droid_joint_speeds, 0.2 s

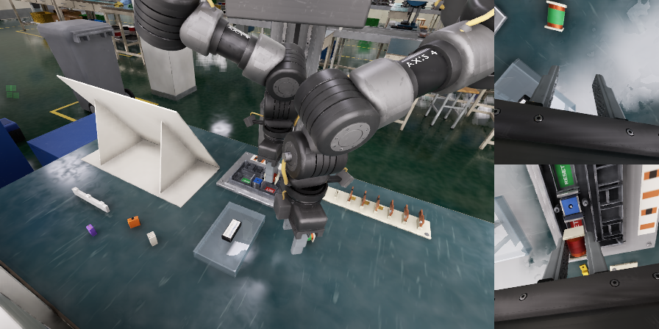R joints 70 -9 -116 92 -68 -20 112, 341 29 75, -1 0 -100, -98 19 1, 23. L joints 69 11 -98 70 -72 -15 84, 530 111 88, 0 0 -100, 90 43 0, 47. Torso joints 922. Base. Camera 837 92 502, -75 -20 -62, -28 96 3

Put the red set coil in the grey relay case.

[-0.08, 0.00, 0.06, -0.09, -0.04, -0.05, -0.06, 0.86, 0.00, 0.01, 0.00, 0.01, 0.00, 0.00, 0.00, 0.57, -0.001, 0.000, 0.000, 0.00]
